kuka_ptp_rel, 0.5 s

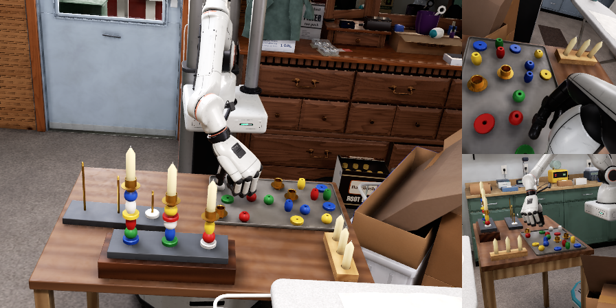R joints 9 31 108 30 53 -102, 568 36 57, -27 1 -96, 61 77 -16, 39, tips 16 -1 176, 29 57 164, 9 61 105, -14 57 94, -30 56 84. Torso joints 536. Camera 1935 -219 874, -88 14 -45, 12 99 8

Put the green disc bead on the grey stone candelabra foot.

PTP_REL {A1 -0.80, A2 4.46, A3 -1.75, A4 -0.18, A5 -2.45, A6 0.49}
GRIP(39.5)
